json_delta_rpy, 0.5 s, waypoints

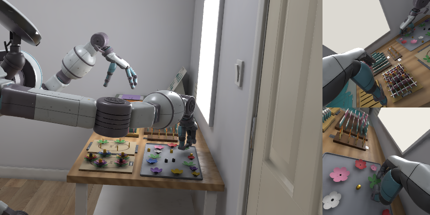R 851 261 22, 0 0 -100, 46 89 0, 12, tips 24 34 133, 26 79 135, 9 54 88. L 501 623 242, 0 0 -100, -100 0 0, 119, tips 21 14 152, 30 -130 154, 6 -130 154. Camera 742 -1548 538, -1 98 -18, 100 2 7

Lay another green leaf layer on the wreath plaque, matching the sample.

{"right": {"position": {"x": -69.5, "y": 2.4, "z": 29.5}, "rotation": {"roll": 0.0, "pitch": -0.2, "yaw": -7.4}, "thumb": {"thumb_x": 0.0, "thumb_y": 0.4, "thumb_z": -0.3}, "index": {"index_x": -0.2, "index_y": -0.7, "index_z": -0.5}, "middle": {"middle_x": 0.0, "middle_y": 0.0, "middle_z": 0.6}}, "left": {"position": {"x": -0.2, "y": -0.2, "z": 0.2}}}
